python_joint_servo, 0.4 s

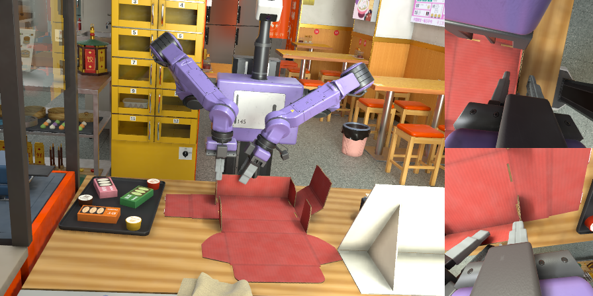R joints 140 25 35 107 -28 -70 63, 479 -152 88, 0 0 -100, 5 -100 0, 0. L joints 125 15 54 105 -36 -42 -15, 443 -69 73, 2 -45 -89, -100 -5 0, 36. Torso joints 623. Base. Camera 1853 -228 650, -95 6 -32, 3 100 8
right.servo_j([2.451, 0.435, 0.619, 1.860, -0.497, -1.215, 1.101])
right.gripper.move(0.000)
left.servo_j([2.175, 0.270, 0.950, 1.825, -0.628, -0.728, -0.261])
left.gripper.move(0.036)
torso.move(0.623)
base.move(0.000, 0.000, 0.000)

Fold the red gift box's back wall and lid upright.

right.servo_j([2.444, 0.434, 0.615, 1.862, -0.508, -1.203, 1.099])
left.servo_j([2.171, 0.269, 0.951, 1.821, -0.626, -0.730, -0.264])
left.gripper.move(0.000)
